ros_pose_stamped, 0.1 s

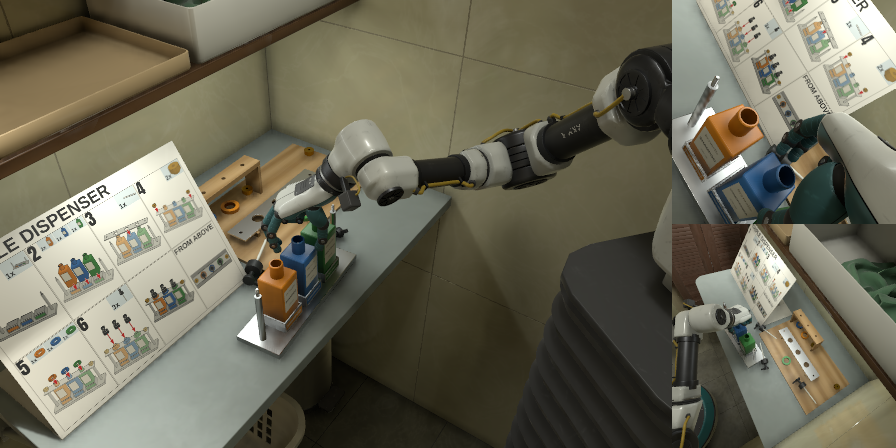R 438 -425 133, 1 -4 -100, 96 -29 2, 57, tips 15 10 124, 24 82 125, 6 83 125, -10 40 66, -21 39 60. Base. Camera 579 337 808, -21 -75 -63, -96 27 0
pose: {position: {x: 0.4378, y: -0.4249, z: 0.1330}, orientation: {x: 0.803, y: 0.595, z: -0.005, w: 0.019}}
gripper: {position: 0.0574}
thumb: {thumb_x: 0.0152, thumb_y: 0.0104, thumb_z: 0.1243}
index: {index_x: 0.0241, index_y: 0.0822, index_z: 0.1251}
middle: {middle_x: 0.0061, middle_y: 0.0834, middle_z: 0.1252}
ring: {ring_x: -0.0096, ring_y: 0.0402, ring_z: 0.0658}
little: {little_x: -0.0211, little_y: 0.0389, little_z: 0.0596}
base: {forward: 0.0000, left: 0.0000, turn_left: 0.000}

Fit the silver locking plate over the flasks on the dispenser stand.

pose: {position: {x: 0.4375, y: -0.4250, z: 0.1366}, orientation: {x: 0.803, y: 0.595, z: -0.005, w: 0.019}}
gripper: {position: 0.0572}
thumb: {thumb_x: 0.0153, thumb_y: 0.0100, thumb_z: 0.1246}
index: {index_x: 0.0240, index_y: 0.0825, index_z: 0.1248}
middle: {middle_x: 0.0061, middle_y: 0.0833, middle_z: 0.1253}
ring: {ring_x: -0.0097, ring_y: 0.0403, ring_z: 0.0659}
little: {little_x: -0.0207, little_y: 0.0388, little_z: 0.0598}
base: {forward: 0.0000, left: 0.0001, turn_left: 0.000}
